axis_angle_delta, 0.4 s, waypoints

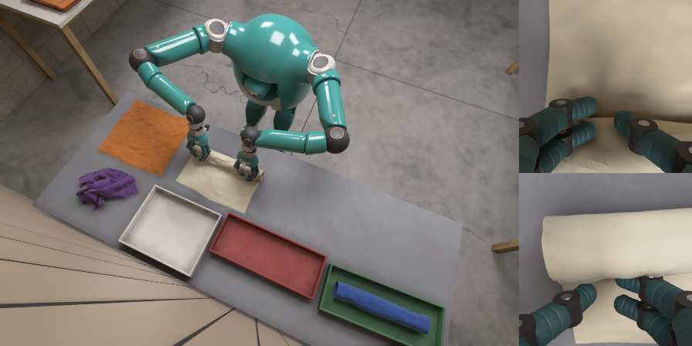R 507 -136 47, 26 0 -97, 0 100 0, 14, tips 0 -16 146, 12 16 147, -12 14 146. L 507 94 47, 25 0 -97, -2 -100 0, 14, tips 0 16 145, 12 -15 147, -12 -16 148. Base. Camera 929 320 1116, -39 -15 -91, -40 91 2

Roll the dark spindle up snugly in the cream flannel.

right position: 0.1 0.0 -0.2; gripper: 1.3; thumb: 0.0 0.0 0.0; index: 0.0 -0.1 -0.1; middle: 0.0 0.0 0.0
left position: 0.0 0.0 -0.1; rotation: -0.55 -0.75 -0.38 0.1; gripper: 1.4; thumb: 0.0 0.0 0.0; index: 0.0 0.0 0.0; middle: 0.0 0.0 0.0
